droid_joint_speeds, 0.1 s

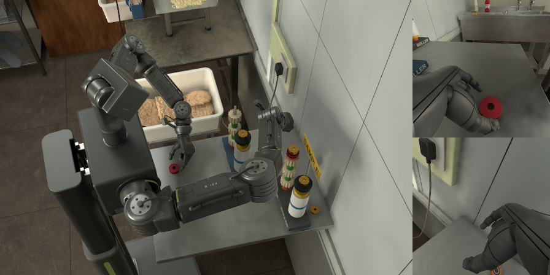R joints 97 9 -112 77 74 -41 81, 598 92 168, -12 33 -94, 99 13 -8, 37, tips 13 5 105, 12 73 105, 6 36 63, -8 33 56, -18 33 50. L joints 56 71 -103 122 117 -38 -39, 226 151 33, -59 -22 -78, -35 94 0, 34, tips 13 -7 104, 13 -71 106, 6 -36 62, -8 -34 55, -18 -33 50. Torso joints 802. Base. Camera 91 -784 1476, 16 57 -81, 95 -32 -4

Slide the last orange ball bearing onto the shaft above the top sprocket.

[-0.11, -0.36, -0.07, -0.67, 0.17, -0.47, 0.08, 0.54, 0.000, 0.000, 0.000, 0.000, 0.000, 0.000, 0.000, 0.000, 0.000, 0.000, 0.000, 0.000, 0.000, 0.000, 0.000, 0.00, -0.01, 0.00, 0.00, -0.01, 0.00, 0.01, 0.57, 0.000, 0.000, 0.000, 0.000, 0.000, 0.000, 0.000, 0.000, 0.000, 0.000, 0.000, 0.000, 0.000, 0.000, 0.000, 0.001, 0.000, 0.000, 0.00]
